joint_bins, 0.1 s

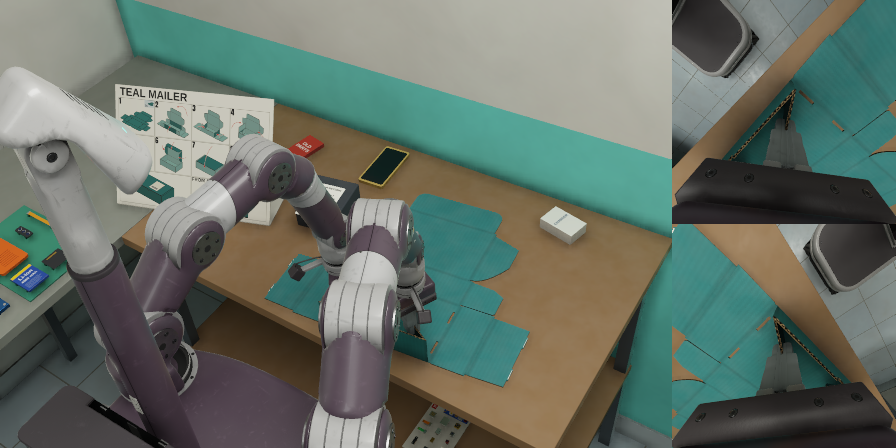R joints -23 53 24 71 -2 29 -37, 497 -10 62, 4 0 -100, -88 48 -4, 2. L joints -8 51 20 87 -1 19 -46, 485 133 59, 4 0 -100, 82 57 4, 2. Torso joints 780. Base. Camera -349 -567 1311, 56 47 -69, 56 -82 -11

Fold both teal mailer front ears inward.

131 130 126 124 129 131 155 0 132 130 127 124 130 132 153 0 128 128 128 128
